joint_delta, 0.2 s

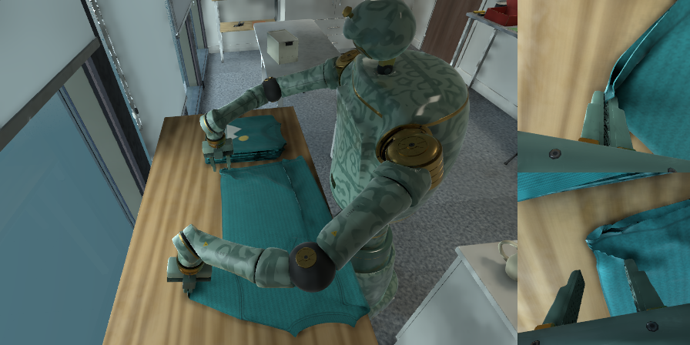R joints 73 27 -73 77 103 -110 -13, 551 -165 859, -1 0 -100, -100 -10 2, 47. L joints 75 39 -82 68 89 -79 -30, 619 312 831, 24 3 -97, -97 -9 -24, 3. Torso joints 318. Base. Camera 399 704 1617, 1 -74 -68, -100 3 -4

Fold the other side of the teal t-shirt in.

R489488499482485512489497 L500500500500499501500502
